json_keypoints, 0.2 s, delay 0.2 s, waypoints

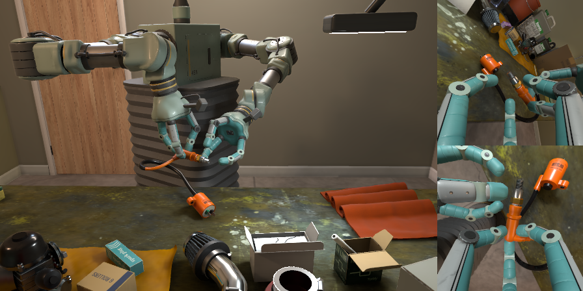R 348 -419 973, 12 18 -98, -42 -88 -21, 16, tips 0 -13 144, 14 10 145, -15 7 145. L 415 -390 968, 3 -94 -35, -7 -35 94, 45, tips 0 31 146, 26 -15 146, -26 -15 146. Camera 846 -996 1240, -53 78 -32, 83 55 -2
{"right": {"points": [334.3, -440.2, 1090.2, 355.7, -402.9, 976.8, 340.6, -434.3, 969.2], "thumb": [0.0, -13.3, 144.2], "index": [14.1, 10.3, 145.5], "middle": [-15.0, 7.3, 144.6]}, "left": {"points": [411.8, -277.0, 1009.1, 412.7, -400.9, 998.2, 417.6, -378.3, 937.1], "thumb": [0.0, 31.3, 146.2], "index": [26.1, -15.3, 146.3], "middle": [-26.3, -15.5, 146.3]}}

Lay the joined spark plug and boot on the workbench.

{"right": {"points": [340.2, -467.7, 1082.2, 361.4, -456.3, 964.2, 346.0, -469.7, 961.9], "thumb": [0.0, 8.2, 130.5], "index": [-14.8, -8.6, 122.2], "middle": [13.0, -6.8, 124.6]}, "left": {"points": [409.7, -216.0, 1049.2, 410.3, -340.7, 1040.2, 415.4, -316.5, 975.1], "thumb": [0.0, 32.8, 146.1], "index": [28.1, -16.5, 146.3], "middle": [-28.4, -16.8, 146.1]}}
